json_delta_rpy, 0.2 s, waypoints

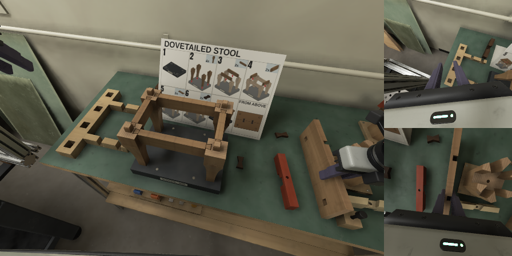R 360 -386 74, 20 -3 -98, -12 -99 0, 18. L 512 444 311, 55 17 -82, 29 -96 0, 35. Base. Head 2 52. Camera 145 2 553, 62 2 -79, 3 -100 0

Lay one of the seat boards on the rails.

{"right": {"position": {"x": 0.0, "y": 0.0, "z": 12.5}, "rotation": {"roll": 0.0, "pitch": 0.0, "yaw": 0.1}, "grip": 0.00}}
